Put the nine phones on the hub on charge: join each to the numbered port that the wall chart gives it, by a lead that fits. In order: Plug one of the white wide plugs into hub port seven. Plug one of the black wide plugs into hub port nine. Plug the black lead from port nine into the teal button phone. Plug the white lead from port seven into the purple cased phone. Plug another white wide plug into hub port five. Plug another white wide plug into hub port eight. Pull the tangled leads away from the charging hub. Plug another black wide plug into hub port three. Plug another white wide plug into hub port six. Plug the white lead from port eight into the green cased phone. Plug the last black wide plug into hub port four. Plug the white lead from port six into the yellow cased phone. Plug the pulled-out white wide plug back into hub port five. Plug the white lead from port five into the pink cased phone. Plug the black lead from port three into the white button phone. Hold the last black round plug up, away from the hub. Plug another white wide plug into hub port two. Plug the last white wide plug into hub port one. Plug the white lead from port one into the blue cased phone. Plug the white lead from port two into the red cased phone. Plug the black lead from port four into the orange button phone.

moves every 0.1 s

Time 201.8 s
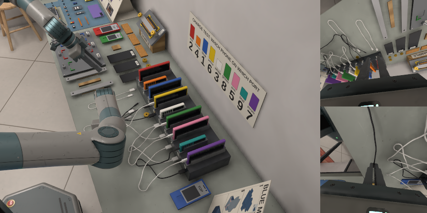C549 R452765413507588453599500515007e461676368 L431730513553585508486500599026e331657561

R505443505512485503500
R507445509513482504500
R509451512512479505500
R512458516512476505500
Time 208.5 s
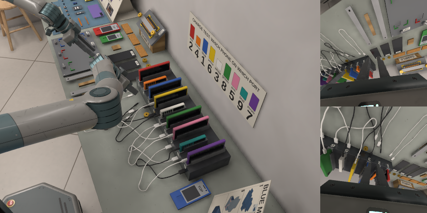C549 R470745490538586534433500575018e458657388 L420730540553585508486500599026e306652563

R488546519500494501500
R493543509
R496538504501498500500
R498530501
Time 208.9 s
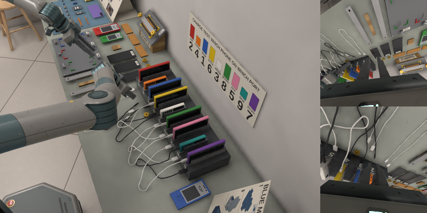C549 R467760495535587535429500571018e454667394 L420730540553585508486500599026e307652563

R498523500
R498514499
hold
R500501498500500500500
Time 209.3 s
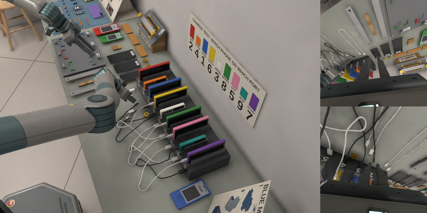C549 R467766496535587536429499570018e452671394 L420730540553585508486500599026e306652563

hold
hold
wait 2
R503504503502499498500
R507510506503498497500
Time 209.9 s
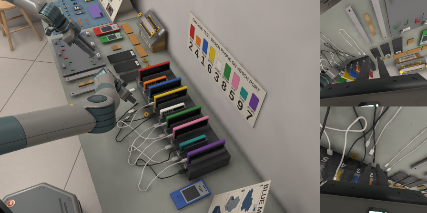C549 R467766496535586536429500570018e452672394 L420730540553585508486500599026e306652563

R508518508504497496500
R509522508504497496500
R507522506504497496500
R504520504
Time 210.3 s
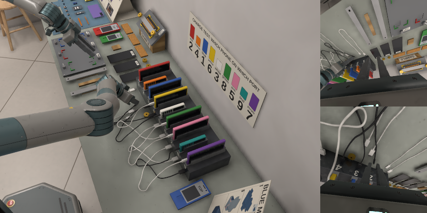C549 R470773499537583541426500568018e450678395 L420730540553585508486500599026e306652563

R502515501
R500511500
R500506499
hold
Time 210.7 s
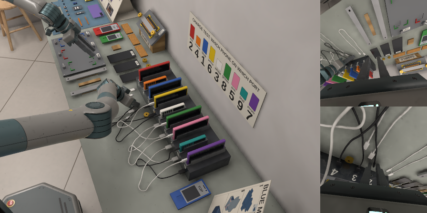C549 R471778499538582542426500567018e448681396 L420730540553585508486500599026e307652563

hold
hold
R499499499500500500482
hold
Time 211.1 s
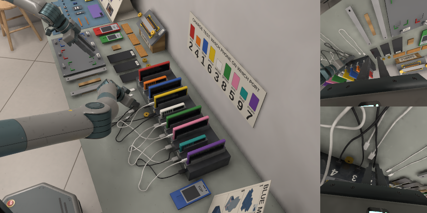C549 R471778499538582542426500567007e448681396 L420730540553585508486500599026e307652563

hold
hold
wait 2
R499492498
R497483497500501500500
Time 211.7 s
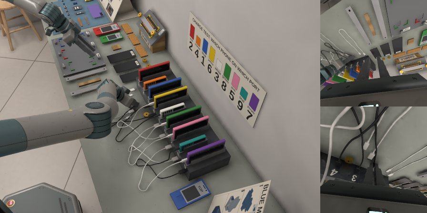C549 R470778499538582542426500567007e448681396 L420730540553585508486500599026e307652563

R494471496500502500500
R489463494499503501500
R483455491498505502500
R477451488498507503500
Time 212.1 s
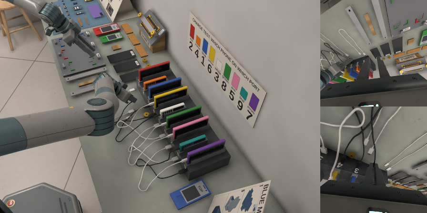C549 R468767498539583540428500569007e451674394 L420730540553585508486500599026e306652563

R473450482497510503500
R471452474496512504500
R471456465496513505500
R472460457496514505500
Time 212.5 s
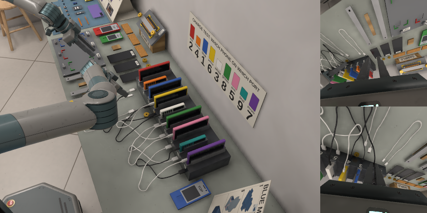C549 R459752491540586533437499578007e455664392 L420730540553585508486500599026e306652563

R475466450495515506500
R476470446495515506500
R479475443495516506500
R480478441496515506500
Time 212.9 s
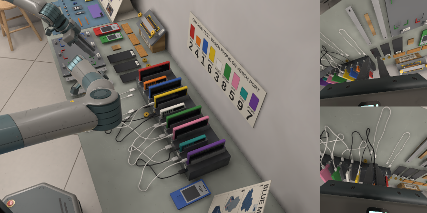C549 R451741475539589523451499587007e459657385 L420730540553585508486500599026e307652563

R483481438496515506500
R485484437497515506500
R487486436497515506500
R488489435497515507500
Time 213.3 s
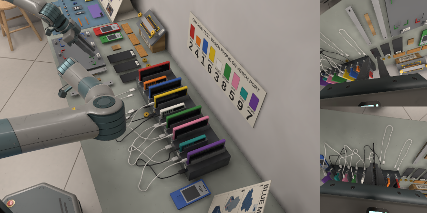C549 R445736455536592514466499594007e463653374 L420730540553585508486500599026e306652563

R491491434497514506500
R492493435498513506500
R494494437498512506500
R495495440498512506500
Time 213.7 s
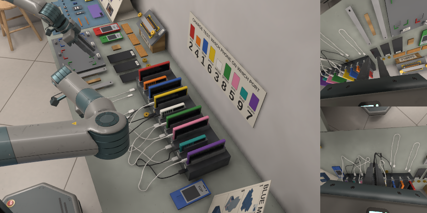C549 R443733434531595507480499598007e466652359 L420730540553585508486500599026e306652563

R496497447498511505500
R497498454499509504500
R498499463499507503500
R498499471499505502500
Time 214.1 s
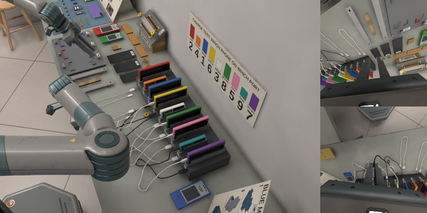C549 R442732419527596503491499600007e467652345 L420730540553585508486500599026e306652563

R499499481
hold
hold
hold
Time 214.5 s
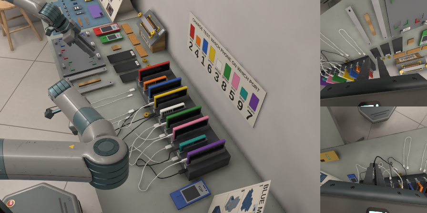C549 R441732414526597502494500600007e467652342 L420730540553585508486500599026e306652563

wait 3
R499499498
hold
hold
R500502498 L500500499
R500507498e500506498 L500506499e502507501
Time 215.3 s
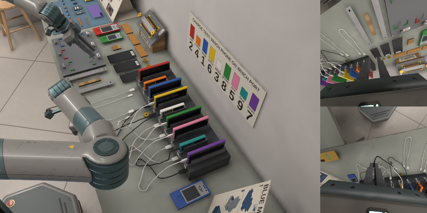C549 R442733414526596502494500600007e467652342 L420730540553585508486500599026e306652563

R499516498e500515498 L499515498e502516501
R499524498e500524499 L499524498e503525500
R499530499e500529499 L499530499e503529500
R500529499e500528499 L500529499e504528500
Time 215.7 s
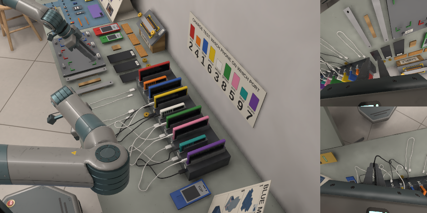C549 R442741414526597502494500600007e467659341 L420738540552585508486500599026e307658563

R499526499e500526499 L499525499e502525501
R499526499e500527499 L500525498e502527501
R499526499e500527499 L499525498e502527501
R499526499e500527499 L499526498e502528501
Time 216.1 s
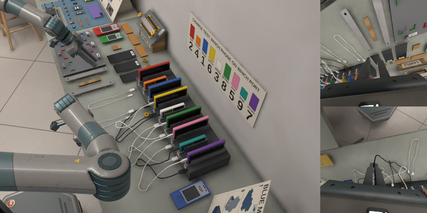C549 R442750414526597502494500600007e467668341 L420747540553585508486500599026e307667563

R499525499e500526499 L500525499e503527501
R499522499e500524499 L500522499e502527501
R499516499e500519499 L499515499e501522501
hold
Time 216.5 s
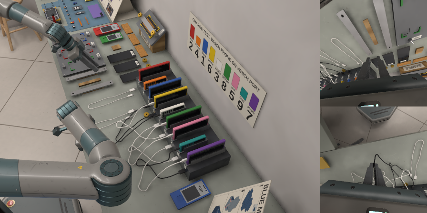C549 R441757414526597502494500600007e467676342 L420754540553585508486500599026e307676563

hold
hold
hold
L500500499
hold
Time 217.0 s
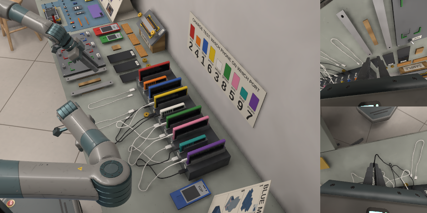C549 R441757414526597502494500600007e467677342 L420755540553585508486500599026e306677563

L501499498
L507499495500498500500
L515499492500497500500
L526499487500495501500
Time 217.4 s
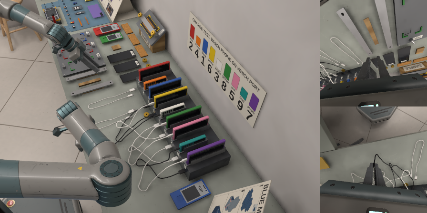C549 R441757414526597502494500600007e467677342 L422755539552585508484500599026e309677563

L535499484500493501500
L544500480500491501500
L551502477500490501500
L553504475500490501500
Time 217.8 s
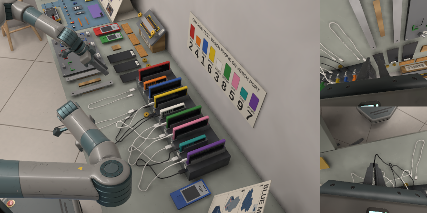C549 R441757414526597502494500600007e467677342 L435755533550586513475500597026e326680562

L553506475500490501500
L548509478500491501500e565509482
L542513481500492501500
L533516484500493501500
